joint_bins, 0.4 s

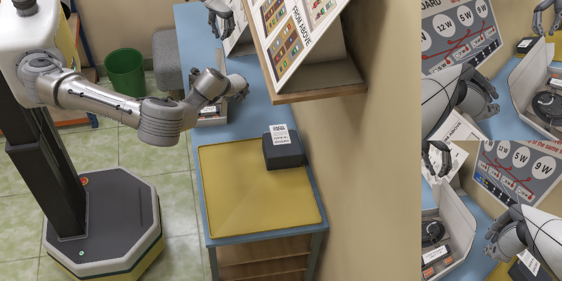R joints 84 59 -108 115 27 -26 93, 626 -90 983, -4 23 -97, 88 47 8, 10, tips 16 36 134, 25 62 135, 6 63 135, -11 64 131. L joints 45 68 -52 112 74 -43 21, 642 244 984, -6 -23 -97, -83 55 -8, 9, tips 16 -38 133, 25 -62 135, 6 -63 135, -11 -64 131. Torso joints 788. Base. Camera 455 -1254 2170, 5 64 -77, 99 -15 -6

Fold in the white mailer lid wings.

125 123 136 130 135 101 151 5 128 130 128 128 127 128 128 127 128 128 128 128 125 122 129 131 95 115 178 15 128 129 129 128 127 128 128 128 128 128 128 128 128 128 128 128
